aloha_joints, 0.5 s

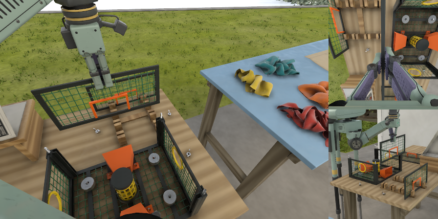R joints -54 115 58 101 58 112 31, 626 -29 314, 2 0 -100, -100 2 -2, 5. Torso joints 617. Base. Head -24 44. Camera 231 -33 551, 66 -29 -69, -41 -91 0
[-0.945, 2.001, 1.018, 1.766, 1.016, 1.955, 0.536, 0.05, 0.617, 0.000, 0.000, 0.000, -0.420, 0.766]

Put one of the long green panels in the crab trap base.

[-1.079, 1.981, 0.899, 1.886, 0.918, 1.996, 0.490, 0.00, 0.617, 0.000, 0.000, 0.000, -0.422, 0.766]
